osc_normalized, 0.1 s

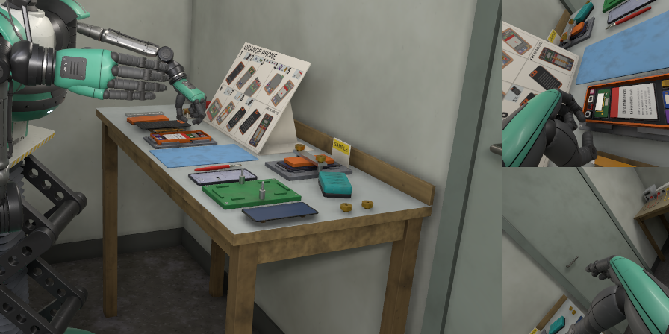R 394 -346 1167, 54 82 -20, 84 -54 9, 96, tips 15 -12 123, 21 106 124, 4 106 125, -13 107 122, -28 104 102. L 362 503 858, 2 2 -100, -91 42 -1, 8, tips 18 -31 107, 18 -63 108, 7 -43 74, -10 -40 66, -21 -39 60. Camera 645 -1410 1354, -4 95 -31, 100 7 7

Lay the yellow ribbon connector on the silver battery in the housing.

[0.000, 0.000, 0.000, 0.000, 0.000, 0.000, -1.00, 0.000, 0.000, 0.000, 0.000, 0.000, 0.000, 0.000, 0.000, 0.000, 0.000, 0.000, 0.000, 0.000, 0.000, 0.000, -0.010, 0.026, -0.001, 0.002, 0.002, -0.107, 0.85, 0.000, 0.000, 0.000, 0.000, 0.000, 0.000, 0.000, 0.000, 0.000, 0.000, 0.000, 0.000, 0.000, 0.000, 0.000]
